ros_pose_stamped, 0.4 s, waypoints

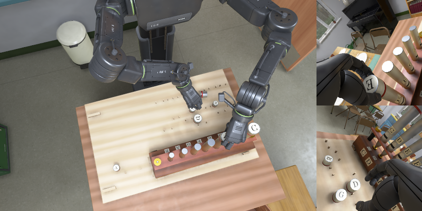R 442 18 145, 0 0 -100, 87 49 0, 40, tips 12 13 104, 20 65 105, 6 66 105, -8 34 55, -18 33 50. L 651 53 299, 0 -2 -100, -87 49 -1, 29, tips 13 -18 104, 19 -59 105, 5 -59 105, -9 -36 47, -18 -35 43. Base. Camera 753 -219 1133, -32 8 -94, 27 96 -1
right_pose: {position: {x: 0.4419, y: 0.0178, z: 0.1446}, orientation: {x: 0.507, y: 0.862, z: -0.001, w: 0.001}}
right_gripper: {position: 0.0398}
right_thumb: {thumb_x: 0.0120, thumb_y: 0.0130, thumb_z: 0.1043}
right_index: {index_x: 0.0202, index_y: 0.0654, index_z: 0.1049}
right_middle: {middle_x: 0.0056, middle_y: 0.0655, middle_z: 0.1049}
right_ring: {ring_x: -0.0080, ring_y: 0.0339, ring_z: 0.0552}
right_little: {little_x: -0.0179, little_y: 0.0327, little_z: 0.0500}
left_pose: {position: {x: 0.6507, y: 0.0531, z: 0.2988}, orientation: {x: 0.503, y: -0.864, z: 0.007, w: 0.004}}
left_gripper: {position: 0.0286}
left_thumb: {thumb_x: 0.0125, thumb_y: -0.0178, thumb_z: 0.1043}
left_index: {index_x: 0.0193, index_y: -0.0591, index_z: 0.1054}
left_middle: {middle_x: 0.0053, middle_y: -0.0588, middle_z: 0.1049}
left_ring: {ring_x: -0.0088, ring_y: -0.0362, ring_z: 0.0470}
left_little: {little_x: -0.0182, little_y: -0.0348, little_z: 0.0426}
base: {forward: 0.0000, left: 0.0000, turn_left: 0.000}

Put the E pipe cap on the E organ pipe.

right_pose: {position: {x: 0.4434, y: 0.0184, z: 0.1443}, orientation: {x: 0.507, y: 0.862, z: 0.003, w: 0.000}}
right_gripper: {position: 0.0400}
right_thumb: {thumb_x: 0.0118, thumb_y: 0.0131, thumb_z: 0.1039}
right_index: {index_x: 0.0202, index_y: 0.0655, index_z: 0.1048}
right_ring: {ring_x: -0.0081, ring_y: 0.0332, ring_z: 0.0546}
right_little: {little_x: -0.0177, little_y: 0.0327, little_z: 0.0500}
left_pose: {position: {x: 0.6518, y: 0.0538, z: 0.2774}, orientation: {x: 0.503, y: -0.864, z: 0.006, w: 0.005}}
left_gripper: {position: 0.0136}
left_thumb: {thumb_x: 0.0165, thumb_y: -0.0530, thumb_z: 0.0901}
left_index: {index_x: 0.0172, index_y: -0.0402, index_z: 0.0993}
left_middle: {middle_x: 0.0048, middle_y: -0.0414, middle_z: 0.0980}
left_ring: {ring_x: -0.0090, ring_y: -0.0364, ring_z: 0.0469}
left_little: {little_x: -0.0179, little_y: -0.0348, little_z: 0.0426}
base: {forward: -0.0002, left: 0.0001, turn_left: 0.001}
